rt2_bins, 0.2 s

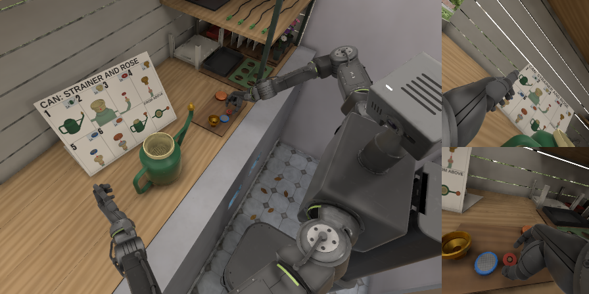R 535 -297 40, 21 41 -89, 89 -45 0, 25, tips 13 13 105, 13 65 105, 5 37 62, -9 33 55, -18 33 50. L 604 281 154, 39 -92 0, -92 -39 0, 0, tips 54 -81 66, 20 -68 88, 4 -71 93, -11 -66 89, -26 -58 76. Base. Camera 220 442 834, 24 -54 -81, -85 -51 9

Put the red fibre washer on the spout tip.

0 128 128 121 128 128 128 174 128 128 128 128 128 128 128 128 128 128 128 128 128 128 128 128 128 128 128 128 128 255 128 128 128 128 128 128 128 128 128 128 128 128 128 128 128 128 128 128
